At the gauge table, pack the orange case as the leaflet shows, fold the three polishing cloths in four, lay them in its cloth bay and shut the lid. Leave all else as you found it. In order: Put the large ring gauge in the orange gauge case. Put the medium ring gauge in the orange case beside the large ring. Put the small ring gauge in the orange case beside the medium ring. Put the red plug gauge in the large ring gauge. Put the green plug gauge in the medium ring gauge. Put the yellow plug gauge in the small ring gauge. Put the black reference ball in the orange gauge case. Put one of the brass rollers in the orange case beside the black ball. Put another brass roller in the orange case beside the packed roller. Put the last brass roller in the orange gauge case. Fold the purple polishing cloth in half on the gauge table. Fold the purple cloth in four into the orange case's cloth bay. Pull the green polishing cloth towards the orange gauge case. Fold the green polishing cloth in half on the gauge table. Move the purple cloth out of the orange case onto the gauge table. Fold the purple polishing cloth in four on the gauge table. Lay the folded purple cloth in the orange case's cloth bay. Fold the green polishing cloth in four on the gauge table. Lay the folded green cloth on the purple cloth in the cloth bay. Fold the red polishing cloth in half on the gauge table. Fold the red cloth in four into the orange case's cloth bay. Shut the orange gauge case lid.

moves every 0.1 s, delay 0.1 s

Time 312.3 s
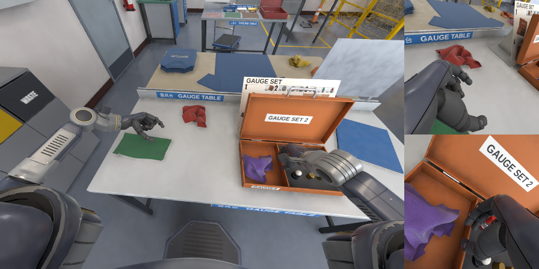C552 R580629317500600501518499598023t515528624i524566625m506565626r490540566l479539559e620584225 L451613343572564473466500406042t515492624i515414625m507456574r490460566l479461559e379588259 E505552

R495500497500501500500i500499500
R491500497500502500500
R487501496500504500500
R484503494500505500500
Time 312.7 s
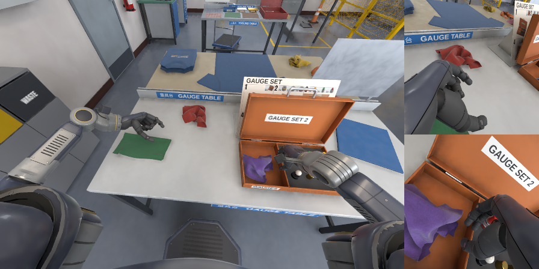C552 R577630316500600501520499598021t515529624i524565625m506565626r490540566l479539559e620585226 L451613343572564473466500406042t515492624i515414625m507456574r490460566l479461559e379588259 E505552

R484505494500505500500
R485506494500505500500
R487506494500505500500e497509511
R489508494499504500500e497508509
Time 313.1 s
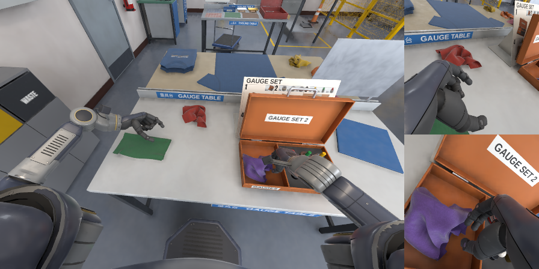C552 R570632314500600501528500596021t515529624i524565625m506565626r490540566l479539559e618591230 L451613343572564473466500406042t515492624i515414625m507456574r490460566l479461559e379588259 E505552

R490510494499504500500
R491511494500504500500
R493513495
R496515497500501500500
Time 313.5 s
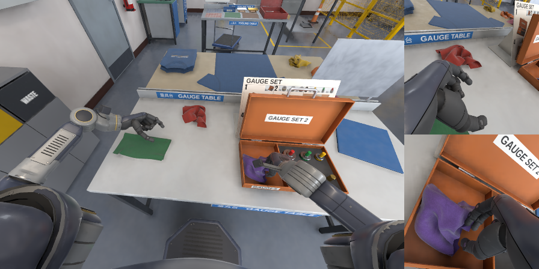C552 R566637311500600500533500594021t515529624i524565625m506565626r490540566l479539559e616596233 L451613343572564473466500406042t515492624i515414625m507456574r490460566l479461559e379588259 E505552

R499514498
R500512499
R501510499
R500507499
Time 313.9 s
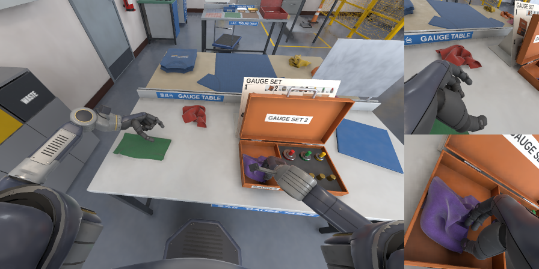C552 R565643311500600500534500594021t515529624i524565625m506565626r490540566l479539559e614598232 L451613343572564473466500406042t515492624i515414625m507456574r490460566l479461559e379588259 E505552

hold
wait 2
R500501499
R499501498
R499501497
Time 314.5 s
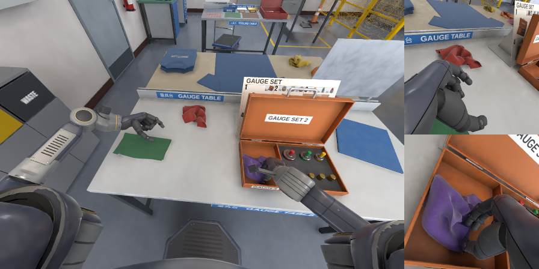C552 R565644311500600500534500594021t515529624i524565625m506564625r490540566l479539559e614598231 L451613343572564473466500406042t515492624i515414625m507456574r490460566l479461559e379588259 E505552

hold
hold
R500500499
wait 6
R499500499t500505500i500495500m500495500
hold
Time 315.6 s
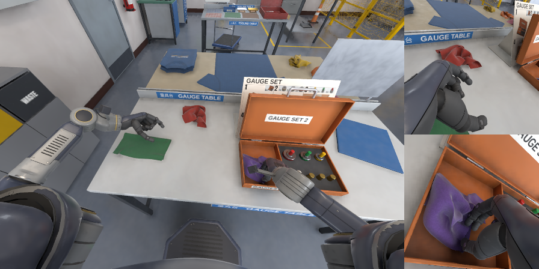C552 R565645310500600500534500594021t515529624i524565625m506564625r490540566l479539559e614598231 L451613343572564473466500406042t515492624i515414625m507456574r490460566l479461559e379588259 E505552

Rt500505500i500495500m500495500
Rt500505500i500495500m500494500
Rt500505500i500495500m500495500
Rt500505500i500494500m500494500
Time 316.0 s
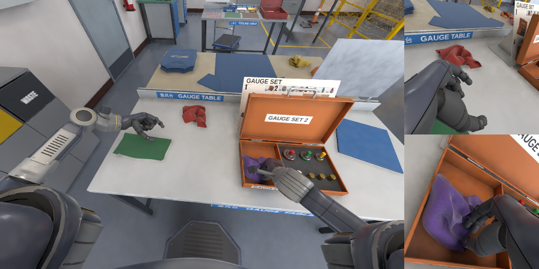C552 R565645310500600500534500594009t515535625i524559626m506557626r490540566l479539559e614599231 L451613343572564473466500406042t515492624i515414625m507456574r490460566l479461559e379588259 E505552

Rt500505500i500494500m500494500
Rt500505500i500494500m500494500
Rt500506499i500493499m500494499
Rt500507499i499493498m500495499
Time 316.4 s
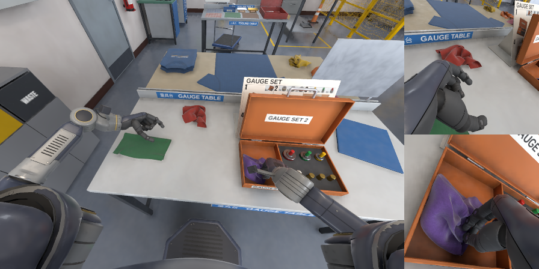C552 R565645310500600500534500594000t515539625i524554626m506550626r490540566l479539559e614599231 L451613343572564473466500406042t515492624i515414625m507456574r490460566l479461559e379588259 E505552

hold
Rt500507499
Ri499498499m500499499
Rt501510496i498495498m500495497r500500499
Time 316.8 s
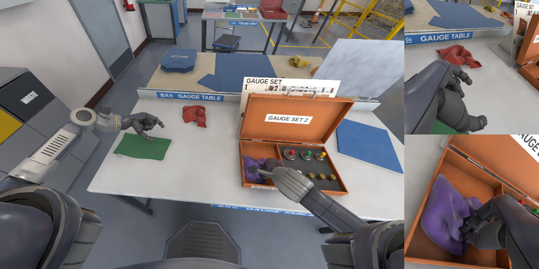C552 R565645310500600500534500594000t514540626i524551626m506549626r490540566l479539559e614599231 L451613343572564473466500406042t515492624i515414625m507456574r490460566l479461559e379588259 E505552

Rt502516493i497492497m499492495r500500497l500500497
Rt502520491i497490496m499490494l501500497
Rm499491495r500500497
Rr500500497l501501498
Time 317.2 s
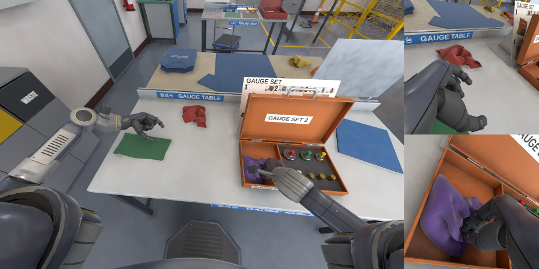C552 R565645310500600500534500594000t515541625i524551626m507548625r490540563l479539557e614598231 L451613343572564473466500406042t515492624i515414625m507456574r490460566l479461559e379588259 E505552

Rt502519493l500500498
Rr500500497l500500498
Rr500500497l500500498
Rl500501498
Rr500501498l500501498
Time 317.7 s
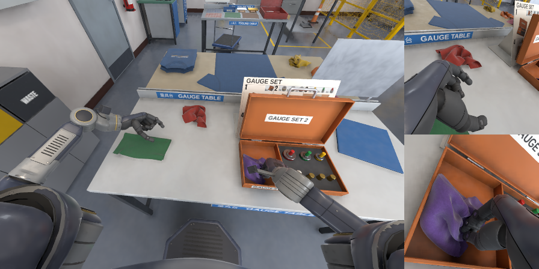C552 R565645310500600500534500594000t515541625i525550626m508548625r491540559l479540554e614599231 L451613343572564473466500406042t515492624i515414625m507456574r490460566l479461559e379588259 E505552

Rl500501498
Rr499501498
Rl500501499
Rr499501499
Rr500502499
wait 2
R500496500
R500492501500499500500
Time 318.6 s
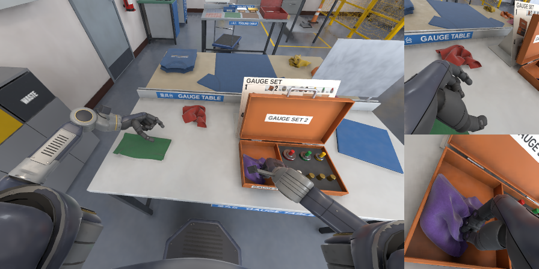C552 R565645310500600500534500594000t515541625i525550626m508548625r490543556l478542551e614599232 L451613343572564473466500406042t515492624i515414625m507456574r490460566l479461559e379588259 E505552

R500488502500498500500
R499485503500497500500
R499483503501497500500
R499483503501497500500e505493508
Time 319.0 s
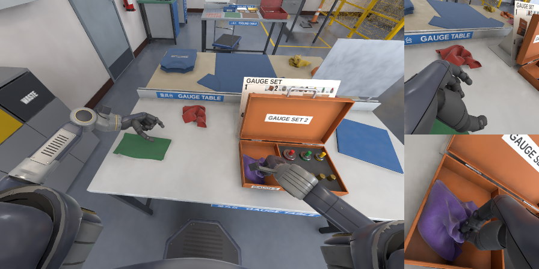C552 R564640312500600500531500595000t515542625i525550626m508548625r490543556l478542551e615598233 L451613343572564473466500406042t515492624i515414625m507456574r490460566l479461559e379588259 E505552

R499483503500497500500
R498483503500497500500
R498484502501497500500
R498484502501496500500
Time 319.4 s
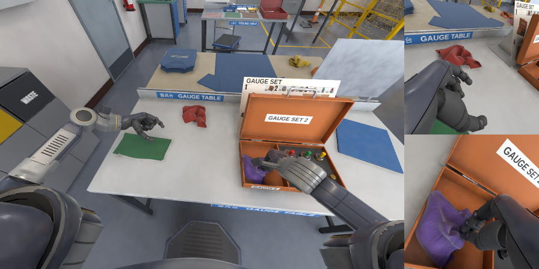C552 R564632313500600500527500596000t515542625i525550626m508548625r490543556l478542551e616595237 L451613343572564473466500406042t515492624i515414625m507456574r490460566l479461559e379588259 E505552

R498484503502496500500
R498484503502496500500
R497483503502497499500
R497484503502497499500
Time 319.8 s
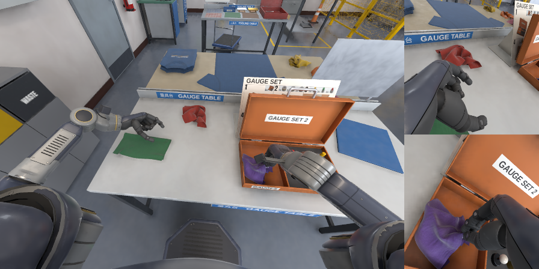C552 R563625315500600503521497598000t515542625i525550626m508548625r490543556l478542551e618593239 L451613343572564473466500406042t515492624i515414625m507456574r490460566l479461559e379588259 E505552

R497486502502496500500
R497487502503497500500
R498490501502498500500e503494504
R499494500501498500500
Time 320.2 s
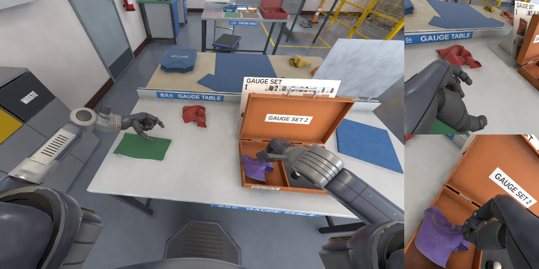C552 R561619317501600506516494598000t515542625i525550625m508548625r490543556l478542551e619591243 L451613343572564473466500406042t515492624i515414625m507456574r490460566l479461559e379588259 E505552

R500497500
hold
hold
hold
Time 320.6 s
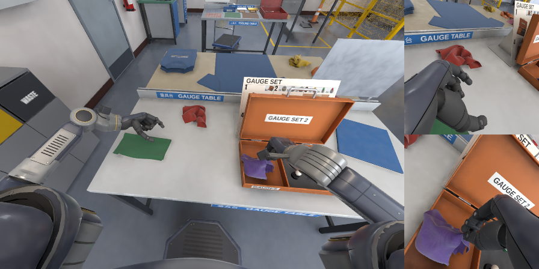C552 R561617317501600507515493599000t515542625i525550625m508548625r490543556l478542551e619590243 L451613343572564473466500406042t515492624i515414625m507456574r490460566l479461559e379588259 E505552

hold
hold
hold
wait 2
R499494500501500500500
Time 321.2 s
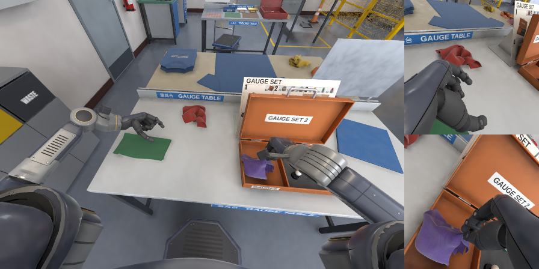C552 R561618317501600507515493599000t515542625i525550625m508548625r490543556l478542551e619590243 L451613343572564473466500406042t515492624i515414625m507456574r490460566l479461559e379588259 E505552

R498488501502499500500
R497484501503498499500
R497480501503497499500
R496478502504497500500
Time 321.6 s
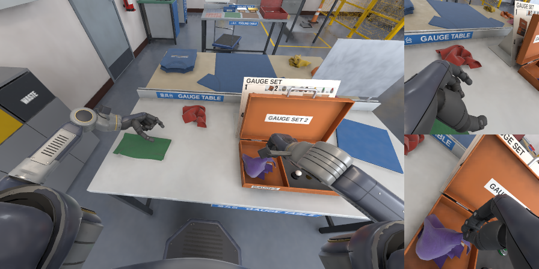C552 R560612318501599510513490599000t515542625i525550625m508548625r490543556l478542551e620588245 L451613343572564473466500406042t515492624i515414625m507456574r490460566l479461559e379588259 E505552

R495479502504498500500
R495480502504498499500e503489514
R494479503504497499500
R494479502503497500500
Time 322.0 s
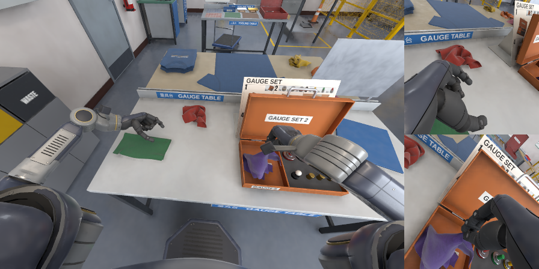C552 R558603319502599516509484598000t515542625i525550625m508548625r490543556l478542551e621584250 L451613343572564473466500406042t515492624i515414625m507456574r490460566l479461559e379588259 E505552

R493480502503498500500
R493481502504498500500
R493481502504498500500
R492481502504498500500
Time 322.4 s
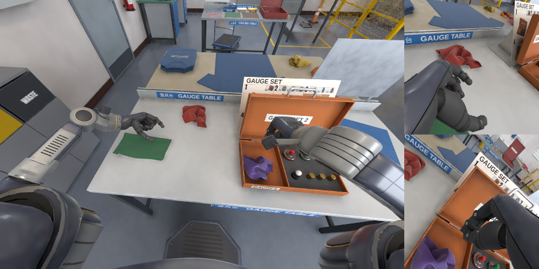C552 R554593321501597522505478597000t516542625i524549625m508548625r490543556l478542551e621579258 L451613343572564473466500406042t515492624i515414625m507456574r490460566l479461559e379588259 E505552

R491481502504498500500t499504499i499500500m498501499r500499502l501499502e499486516
R491481502504498500500r500498505l501499504
R490480502504498500500t500505498m498500499r500498506l501498505
R489480503505498500500t501509497i499496499m499496498r500500502l500500501
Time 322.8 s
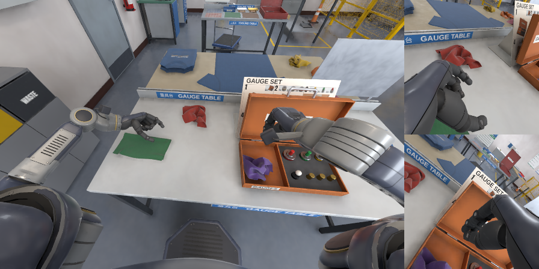C552 R550584323500596528502472596000t515542625i524550625m506551625r490541560l479540555e620573266 L451613343572564473466500406042t515492624i515414625m507456574r490460566l479461559e379588259 E505552

R488481503505498500500t501504498i499498499m500498499r500501498
R488481503504498500500t500503499r500500499l500500499
R487482502504498500500i499499499r500499501l500500501
R486483502504498500500r500499503l501499502e494482517
